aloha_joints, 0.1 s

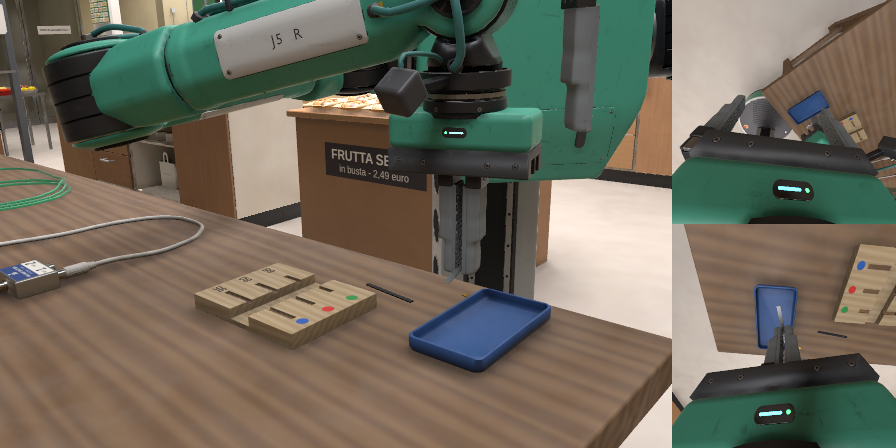R joints 84 42 -75 111 89 -102 97, 536 -176 920, 0 0 -100, -48 -88 0, 4. L joints 100 4 -77 68 -86 106 -114, 629 -63 1048, 0 0 -100, 0 -100 0, 110. Torso joints 523. Camera 1026 -278 1098, -96 0 -28, 1 100 -4
[1.742, 0.062, -1.345, 1.192, -1.499, 1.852, -1.983, 1.00, 1.466, 0.737, -1.309, 1.940, 1.561, -1.772, 1.696, 0.03, 0.523]

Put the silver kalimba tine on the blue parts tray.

[1.742, 0.062, -1.345, 1.191, -1.499, 1.852, -1.983, 1.00, 1.451, 0.703, -1.318, 1.917, 1.539, -1.762, 1.852, 0.00, 0.523]
